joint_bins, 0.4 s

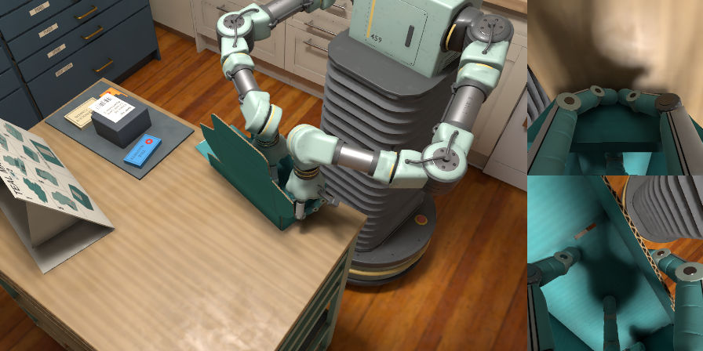R joints 84 14 -96 80 -121 112 95, 482 -54 27, -24 -9 -97, -41 91 2, 79, tips 0 -54 146, 38 18 147, -44 15 145. L joints 74 22 -79 88 -145 117 51, 530 101 23, 1 3 -100, 89 45 2, 10, tips 0 12 144, 8 -1 141, -16 -10 142. Torso joints 315. Base. Camera 1103 550 1031, -44 -46 -77, -71 70 -1

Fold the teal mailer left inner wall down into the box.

128 128 128 128 128 128 128 115 128 128 128 128 128 128 128 128 128 128 129 129 128 129 127 127 16 128 132 129 132 125 130 125 126 129 128 128 128 128
